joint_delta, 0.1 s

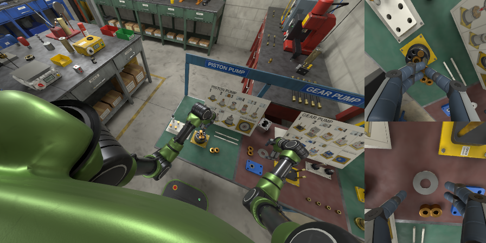R joints 25 14 83 24 -64 142, 584 -408 881, 0 0 -100, -99 -16 0, 76, tips 0 -47 145, 12 47 147, -12 46 147. L joints -19 9 108 14 -79 161, 533 42 982, 0 0 -100, 77 -64 0, 0, tips 0 8 145, 12 -8 146, -12 -10 147. Torso joints 709. Base. Camera 98 26 1700, 49 21 -85, 39 -92 0

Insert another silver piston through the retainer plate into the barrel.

R500500500500500500501t500500500i500500500m500500500 L516506478532499497500t500486493i500511495m500513494 B500500500
